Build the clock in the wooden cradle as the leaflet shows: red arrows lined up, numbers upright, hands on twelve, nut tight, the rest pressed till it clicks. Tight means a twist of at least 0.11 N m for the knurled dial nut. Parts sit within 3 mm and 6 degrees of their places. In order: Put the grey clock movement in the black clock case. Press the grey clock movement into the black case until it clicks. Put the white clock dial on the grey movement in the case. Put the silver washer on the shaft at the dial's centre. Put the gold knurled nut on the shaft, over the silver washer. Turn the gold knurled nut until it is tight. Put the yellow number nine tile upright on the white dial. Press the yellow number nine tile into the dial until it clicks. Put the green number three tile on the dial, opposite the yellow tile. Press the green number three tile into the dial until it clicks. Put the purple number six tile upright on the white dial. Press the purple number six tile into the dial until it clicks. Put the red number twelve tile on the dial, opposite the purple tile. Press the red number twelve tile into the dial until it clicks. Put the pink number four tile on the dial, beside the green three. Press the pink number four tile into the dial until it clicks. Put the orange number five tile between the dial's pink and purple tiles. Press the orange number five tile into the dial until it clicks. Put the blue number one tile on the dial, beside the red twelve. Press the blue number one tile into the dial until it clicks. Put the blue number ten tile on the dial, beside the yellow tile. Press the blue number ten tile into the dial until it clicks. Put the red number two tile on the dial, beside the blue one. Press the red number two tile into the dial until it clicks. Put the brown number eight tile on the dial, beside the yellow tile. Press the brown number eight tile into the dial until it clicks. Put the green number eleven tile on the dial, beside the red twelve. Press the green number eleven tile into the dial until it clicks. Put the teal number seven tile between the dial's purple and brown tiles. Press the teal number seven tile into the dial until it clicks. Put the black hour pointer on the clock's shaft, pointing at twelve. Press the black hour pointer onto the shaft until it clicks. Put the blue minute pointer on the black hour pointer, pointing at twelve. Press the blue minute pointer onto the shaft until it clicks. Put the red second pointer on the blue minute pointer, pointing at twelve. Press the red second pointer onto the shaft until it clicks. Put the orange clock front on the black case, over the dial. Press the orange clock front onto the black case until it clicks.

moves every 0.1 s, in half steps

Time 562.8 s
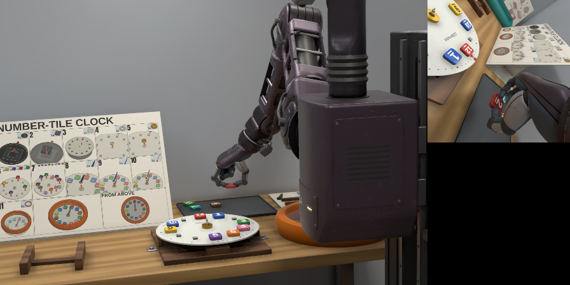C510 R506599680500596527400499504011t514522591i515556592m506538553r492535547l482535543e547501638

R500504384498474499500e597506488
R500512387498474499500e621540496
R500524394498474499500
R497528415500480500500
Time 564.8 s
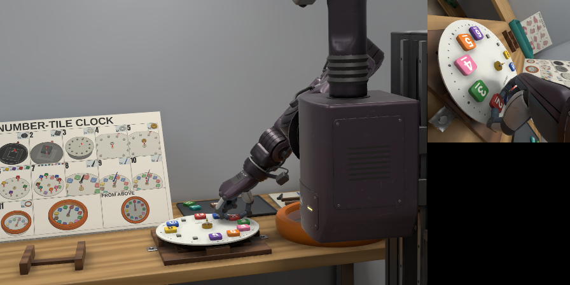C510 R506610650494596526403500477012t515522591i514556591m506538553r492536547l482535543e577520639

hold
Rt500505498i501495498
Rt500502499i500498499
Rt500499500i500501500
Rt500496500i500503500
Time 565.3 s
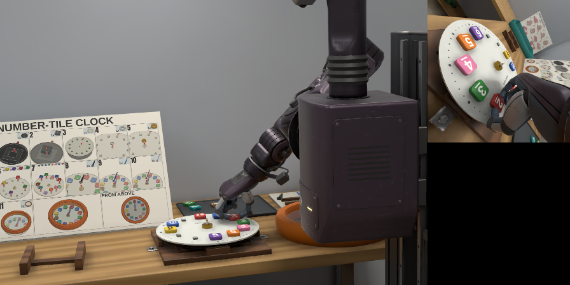C510 R506610650494596526403500477013t515522590i514557591m506538553r492536547l482535543e577520639

Rt500495500i500504500
hold
Rt499499500m500499503r500500501l500500501
Rm500499506r500498505l501498504
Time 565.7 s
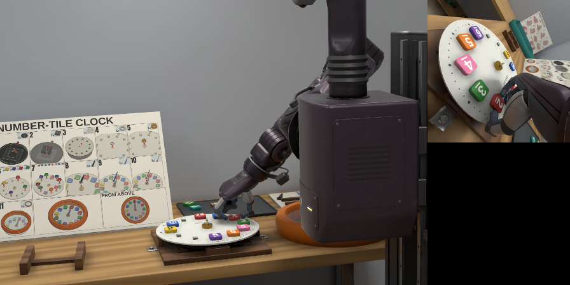C510 R506610650494596526403500477018t515518590i514560591m506537554r492536547l482535543e577520639

R497496498m500499507r500499504l500499503
R497486498l500498505
R497474498m500500504r500498503l500499503
R490478494r500498503l501499503
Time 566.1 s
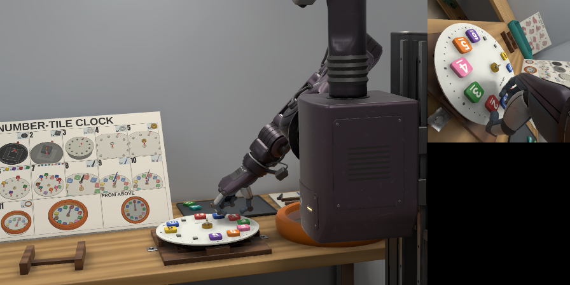C510 R506607650494596526403500477018t514518590i514560591m506536561r492534552l482533548e576517638

R478490491
R473502490r500500502l500500501
R478508493l500500501
R487512494
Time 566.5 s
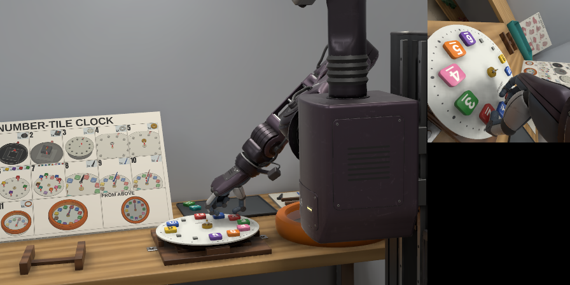C510 R501607648494596526403500477018t514518590i514560591m506537562r492533555l482533550e574518640

R495514497r500501501
R498516496
R499520497
R498518499
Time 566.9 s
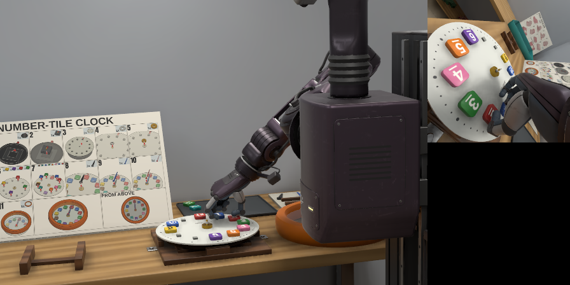C510 R501609648494596526403500477017t512519588i514560591m506537562r492534556l482533550e575522641

hold
Rt503498503
Rt503498504
Rt504498504
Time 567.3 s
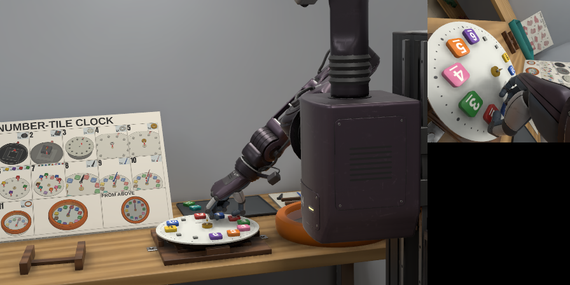C510 R501609648494596526403501477017t511519588i514560591m506537562r492534556l482533550e574522641

R496504500t504497505
R497490501t505497504
R496474510499506502500t505497504
R498460522497516501500t504497503
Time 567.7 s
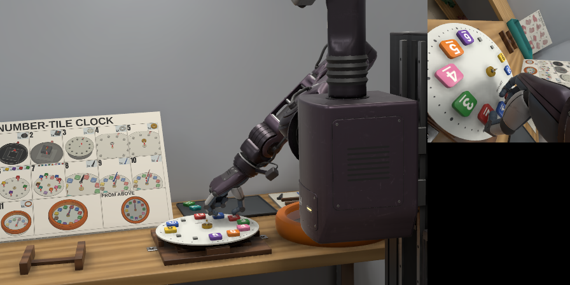C510 R501606649495597526402500480019t516517592i514560591m506537562r492534556l482533550e573519640

R496454545494532501500t499500500
R492462568493548500500t498502498
R490474591490560501500t497502498
R490486602489566503500
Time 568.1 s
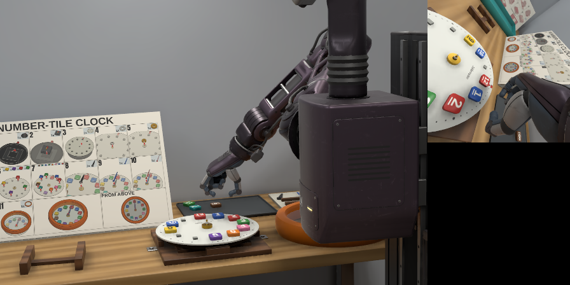C510 R500599664503598519401500515018t514518591i514560591m506537562r492534556l482533550e570512639

R491494605489568503500
R491498608491568504500
R491500608491568506500
R491502608491568506500
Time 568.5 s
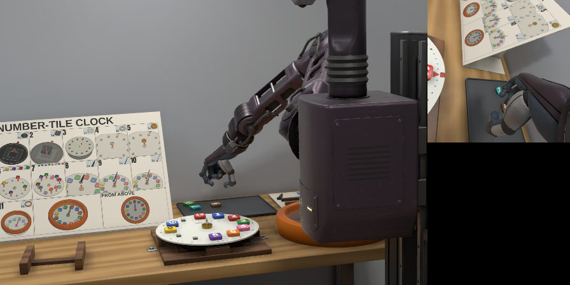C510 R498599686506599509420500559018t514518591i514560591m506537562r492534556l482533550e564516643

R493512602493568507500
R493526595495568508500
R494540581496564510500
R496550566497558508500
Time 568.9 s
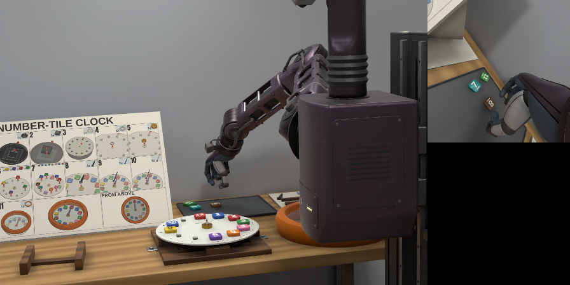C510 R497604703503600501450500587018t514518591i514560591m506537562r492534556l482533550e555525649

R497546546499546506500
R497536527500530504500
R499520513502516501500
hold
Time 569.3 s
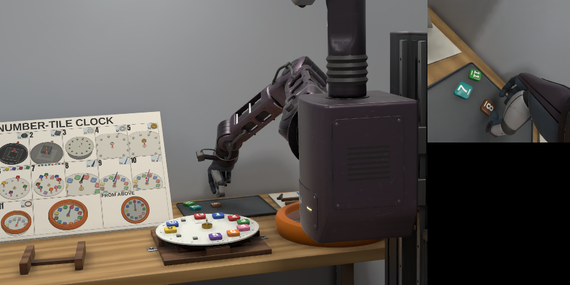C510 R497612711500600500473500596018t514518591i514560591m506537562r492534556l482533550e548532651

hold
R499500497
hold
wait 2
R499508497
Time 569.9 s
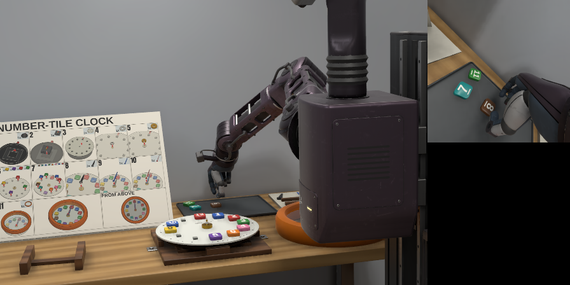C510 R497612711500600500473500596018t514518591i514560591m506537562r492534556l482533550e548532651

R497520498
R495530497
R495534497
R498526496
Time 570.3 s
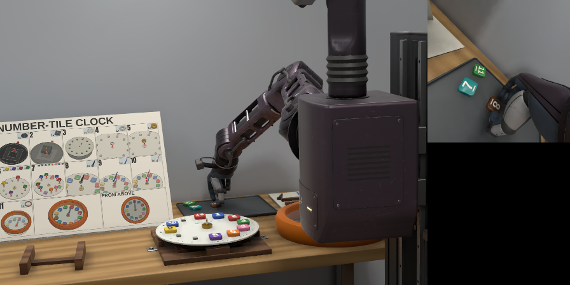C510 R496617711500600500473500596018t514518591i514560591m506537562r492534556l482533550e545535652

R499516497
hold
hold
R499504497i499500501
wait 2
Rt501505500i500496501
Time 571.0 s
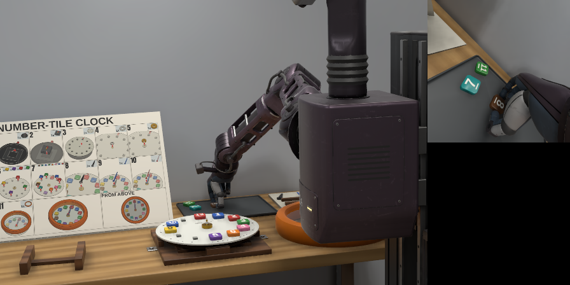C510 R496619710500600500473500596018t513518590i514560591m506537562r492534556l482533550e544536652

hold
Ri501496501
Ri500496501
Rt500500499i500498499
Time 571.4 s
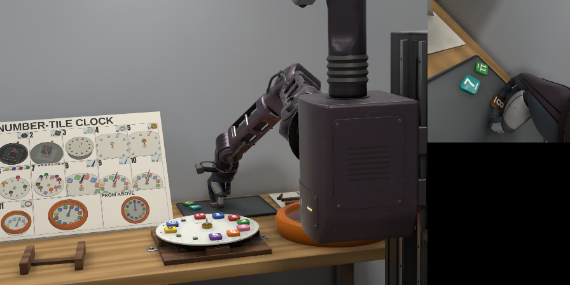C510 R496619711500600501473499596012t514522591i514556591m506537562r492534556l482533550e544536652

Rt500506497i501493497m500500498r500500498l500501498
Rt501511496i502489495m500500497l501500498
Rt501512496r500500497l501500498
R498492496t501513496i502488496m500500497l501500498
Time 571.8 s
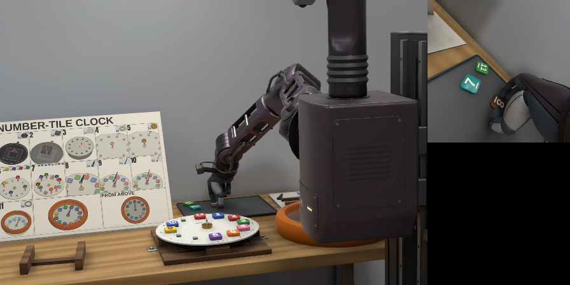C510 R496619710500600500473500596011t514522590i515556590m506537559r492534553l483533548e544536652

R497476493499496502500i502487495r500500498
R496452483499486502500t501513495m500500497r500500498l500500498
R494426465500472500500r500500498l500500498e545458488
R491416443500458500500e556450483
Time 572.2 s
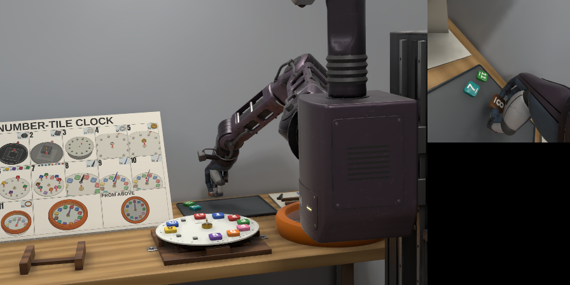C510 R495608706500600500460500592011t514522591i514555591m506537556r492534551l482533546e550530651

R486424418500448500500t501514494m500500498r500500498l500500498e557448477
R481448398500444500500
R478474385500446500500
R477492379498448499500m500501498r499501498l500501499
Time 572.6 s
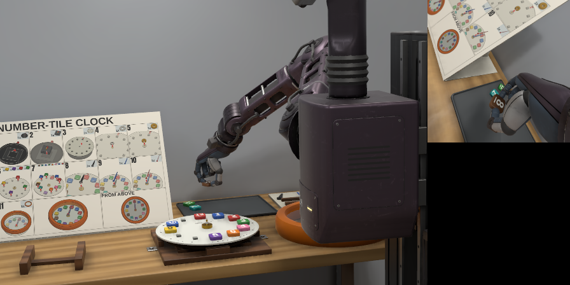C510 R492599686500600501429499571011t514522591i514556591m506537554r492534549l482533544e560521646

R474498375498448499500e521488489
R473500377498448499500
R472502376497448501500
R469502377497448501500
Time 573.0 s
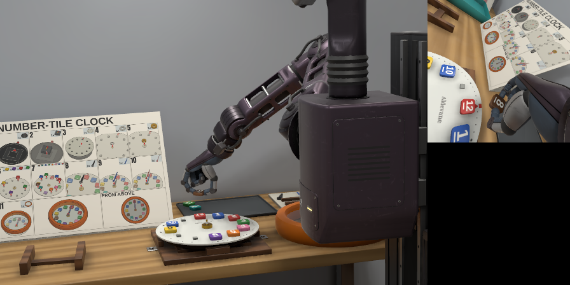C510 R486599661500600500409500540012t514522591i514556591m506538553r491534548l482534543e563518644

R467502375500448500500
R466502377500448500500
R466506377498448499500
R467514383497450501500
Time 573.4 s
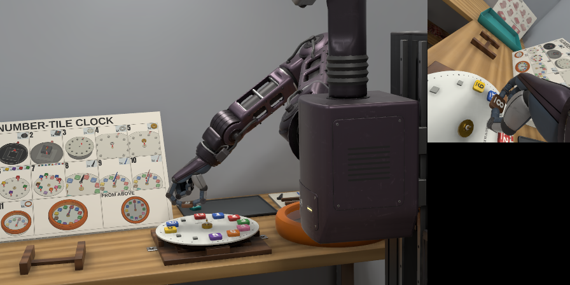C510 R480599637500600501400500505012t514522591i514556591m506538553r491534548l482534543e559519646

R470526394497452501500
R476530414500460500500
R484526443500474500500
R493516470500486500500
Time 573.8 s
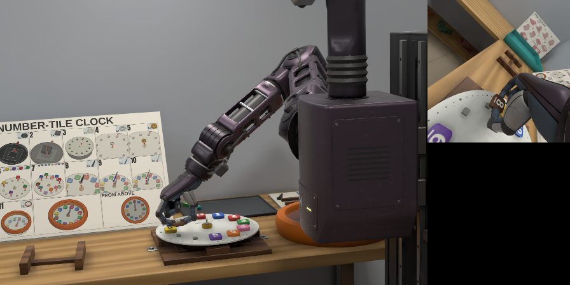C510 R475605621500600501402500480012t514522591i514556591m506538553r491534548l482534543e550525649

R499508487
hold
hold
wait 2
R500514500499498502500
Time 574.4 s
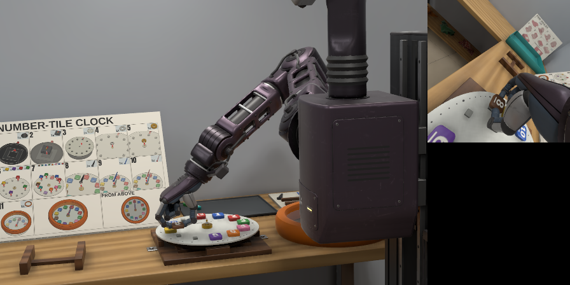C510 R475605621500600500402500479012t514522591i514556591m506538553r491534548l482534543e549526650

R500526500
R500526500
R500518500502500501500
hold
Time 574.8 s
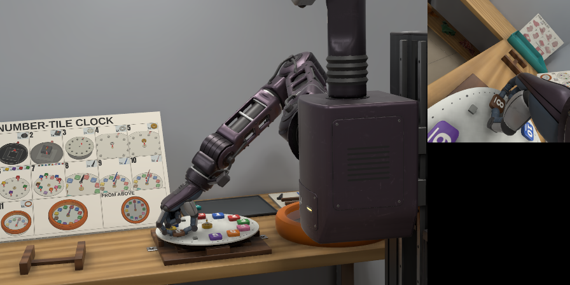C510 R475610621499600500402499478012t514522591i514556591m506538553r491534548l482534543e548529651

hold
R499500497
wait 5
R498502499
hold
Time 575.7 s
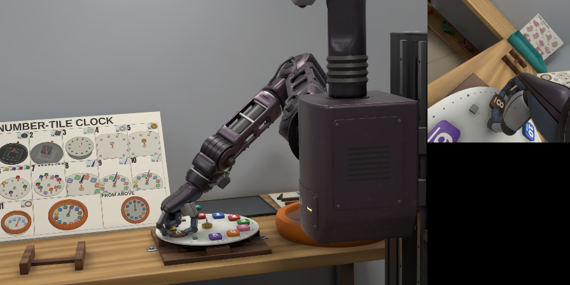C510 R475610621498600501402499478012t514522591i514556591m506538553r491534548l482534543e548530651

hold
R501502498t501510496i502490495r500501500l500501500
Rt500504499i500496499
Rt500499500i500501500r500499500l500499500
Rt500496500i500503500r500499500l500499500
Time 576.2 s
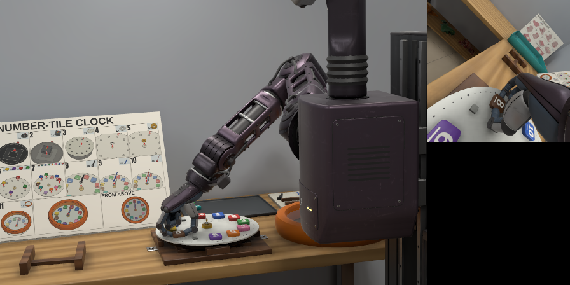C510 R475611621498600501402499478012t514522591i514556591m506538553r491535548l482535543e548530651

Rt500495500i500504500
hold
Ri499502500
Ri499502500
R498498499
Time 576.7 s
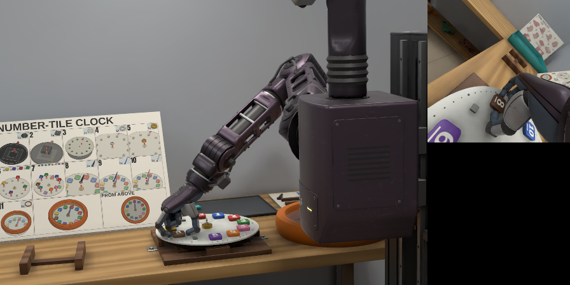C510 R475611621498600501402499478019t514517590i514560591m506538553r491534548l481534543e548530651

R498486499t500501500
R497476498m500499502r500500501l501500501
R488480493498500499500m500500505r500500503l500500503
R479492489m500500505r500499503e488512504
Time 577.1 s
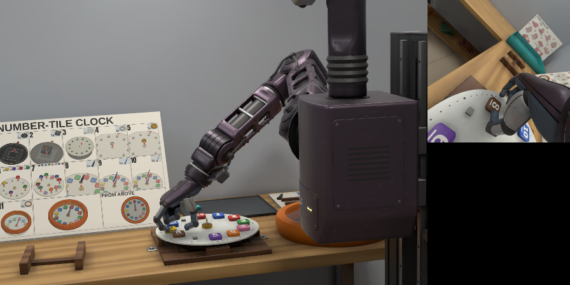C510 R474607621499600500402499478018t514518590i514561591m506537555r492534549l482534544e548528650

R475500491m500500505r500500505l500499505
R478506493m500500505
R487510494m500499504
R495512497r500500502
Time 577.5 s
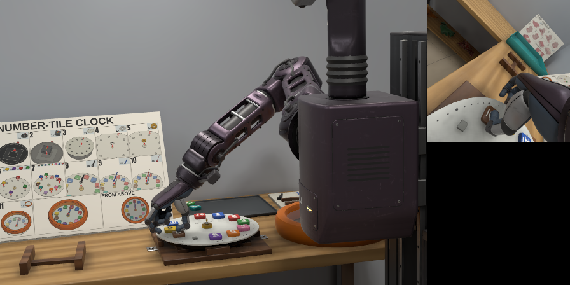C510 R470608620499600500402499478018t514518590i514561591m506537561r492534554l482533549e545532651

R499516497l501500501
R501520498
R501518498
R498516499500500500500t501498503
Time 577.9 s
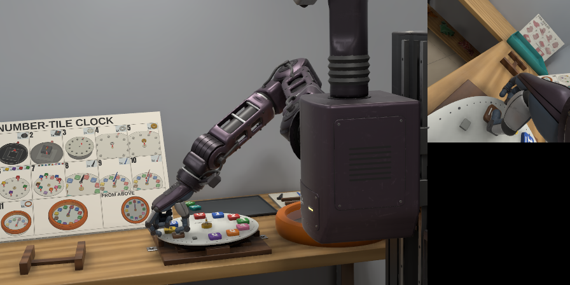C510 R471610619499600500402499478016t513520588i514561591m506536562r492534555l482533550e544533652

hold
Rt501497504
Rt501496504
R497506501t502496505
R497490501t502496505
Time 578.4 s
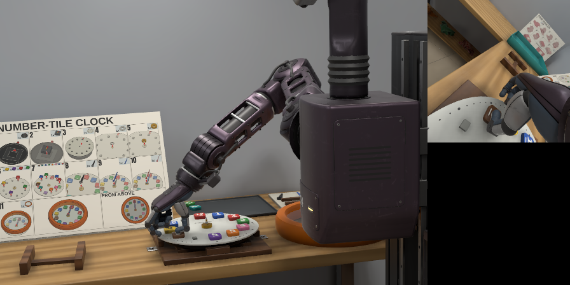C510 R470609619499600500402499478017t513519589i514561591m506536562r492534555l482533550e544533652

R504470512499506502500t502495505
R513454532495518504500t501496503
R525450558492532505500t500501499
R533464587491542506500t499503498
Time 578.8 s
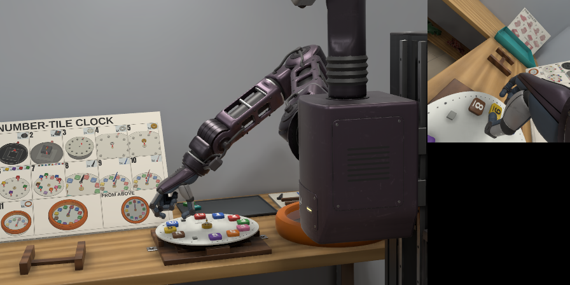C510 R473602626497600497401497490021t515515593i514561591m506536562r492534555l482533550e551525649

R538480604490548508500
R542492614490552508500
R543498612490552508500e553500486
R543500612492552509500e547510489
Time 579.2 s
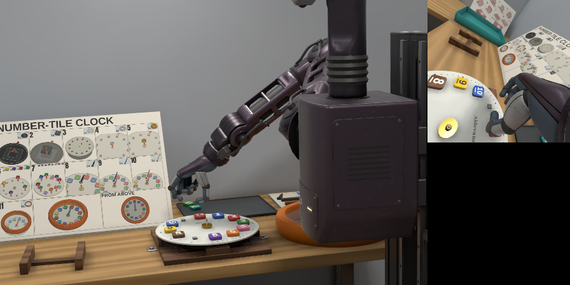C510 R482599651488599492405491530018t514518591i514561591m506536562r492534555l482533550e563521645

R537500613494552510500e539522494
R528500614495552511500e529532499
R514500617495552511500e516544508
R499500618495552511500
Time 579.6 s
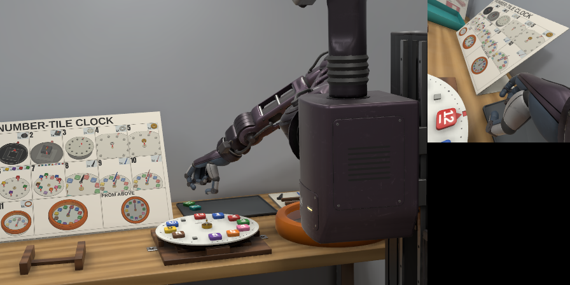C510 R487599676477597493424486563018t514518591i514561591m506536562r492534555l482533550e570526645

R489500616497552512500
R483500614500550512500
R480502615501552513500
R478508614501552513500
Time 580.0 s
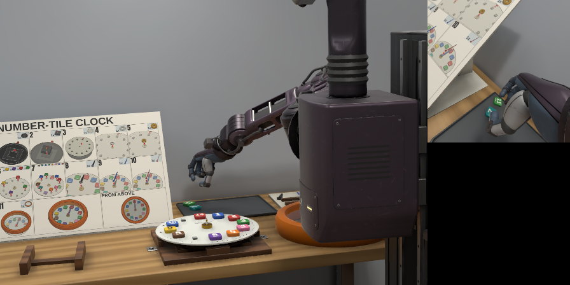C510 R484600700467594501453482586018t514518591i514561591m506536562r492534555l482533550e565536649

R479522605504552512500
R480540592505550510500
R482544567505542510500
R486536541505528508500
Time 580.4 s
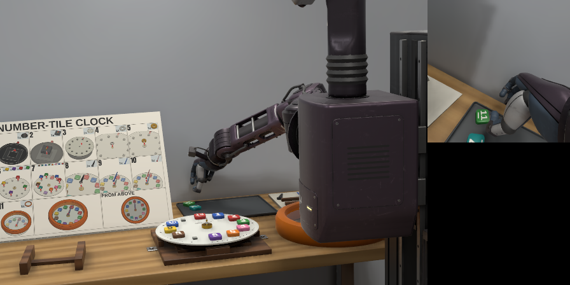C510 R481607717463592513481479596018t514518591i514561591m506536562r492534555l482533550e553546652

R492520521505516503500
hold
R498500499
hold
hold
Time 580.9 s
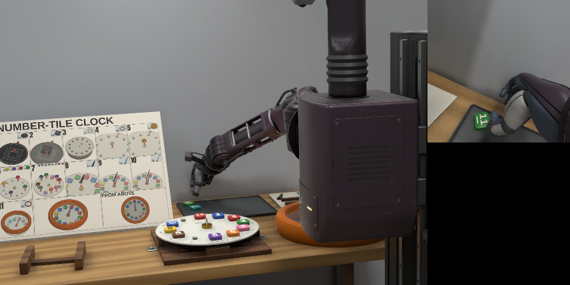C510 R480610720463591517488477597018t514518591i514561591m506536562r492534555l482533550e549548653

R491508499
R486516500
R482522503
R483524504498500499500
